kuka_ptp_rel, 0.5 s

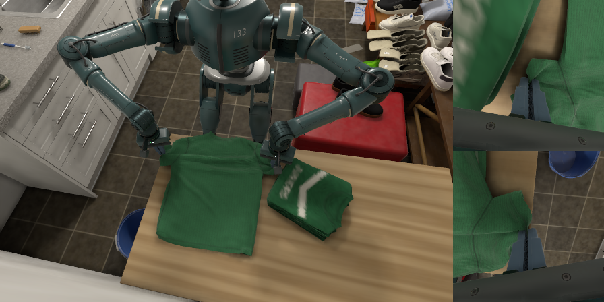R joints 105 48 -125 115 -90 64 46, 405 -215 852, 1 1 -100, 30 -95 -1, 2. L joints 86 56 -102 117 -99 77 53, 395 228 849, 1 0 -100, -16 -99 0, 3. Torso joints 366. Base. Camera 837 200 1738, -46 -16 -87, -19 98 -8

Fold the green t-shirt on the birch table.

R: GRIP(0.0)
L: PTP_REL {A1 0.01, A2 1.71, A3 -0.27, A4 0.75, A5 -0.27, A6 -0.04, A7 -4.51}
L: GRIP(2.6)
